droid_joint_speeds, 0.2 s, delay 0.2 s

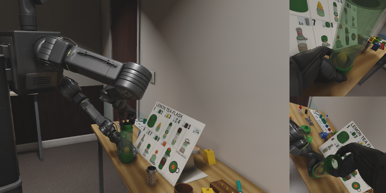R joints 63 67 -101 136 17 -67 85, 388 -200 188, 0 1 -100, 100 7 0, 40, tips 10 11 104, 20 64 105, 6 65 105, -8 36 47, -18 36 42. L joints 45 -2 -108 47 9 16 110, 388 -201 24, -45 -67 -58, -83 55 0, 55, tips 12 -5 105, 20 -73 105, 5 -74 105, -8 -36 47, -19 -36 43. Torso joints 923. Base. Camera -244 -1038 586, 64 73 -24, 75 -66 2

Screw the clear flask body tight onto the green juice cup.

[0.78, -0.22, -0.86, -0.03, 0.14, -0.13, 0.63, 0.68, 0.004, 0.001, -0.006, 0.000, 0.000, 0.000, 0.000, 0.000, 0.000, 0.000, 0.000, 0.000, 0.000, 0.000, 0.000, 0.00, -0.01, 0.00, -0.03, 0.00, 0.02, 0.00, 0.50, 0.000, 0.000, 0.000, 0.000, 0.000, 0.000, 0.000, 0.000, 0.000, 0.000, 0.000, 0.000, 0.000, 0.000, 0.000, 0.003, 0.000, 0.000, 0.00]
